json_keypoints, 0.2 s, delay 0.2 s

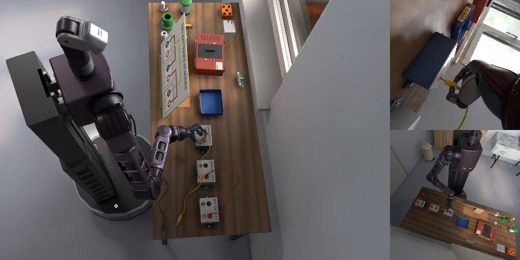R 419 -198 83, 58 -73 -35, 78 63 -1, 2, tips 16 27 90, 16 45 92, 6 38 52, -8 37 46, -19 36 42. Base. Camera 57 -622 1503, 22 31 -92, 90 -43 7
{"arm": {"points": [348.8, -110.5, 125.4, 410.2, -205.2, 83.2, 427.2, -191.5, 82.9], "thumb": [16.2, 26.7, 90.1], "index": [15.7, 44.6, 91.9], "middle": [5.7, 37.7, 52.1], "ring": [-8.4, 36.5, 46.2], "little": [-18.8, 35.7, 42.3]}, "base": [0.0, 0.0, 0.000]}

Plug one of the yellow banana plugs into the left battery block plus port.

{"arm": {"points": [348.5, -110.0, 114.0, 410.5, -204.2, 71.9, 426.1, -191.7, 71.6], "thumb": [17.6, 44.8, 79.5], "index": [19.7, 27.7, 79.4], "middle": [5.7, 37.7, 52.2], "ring": [-8.4, 36.5, 47.2], "little": [-18.5, 35.6, 42.5]}}
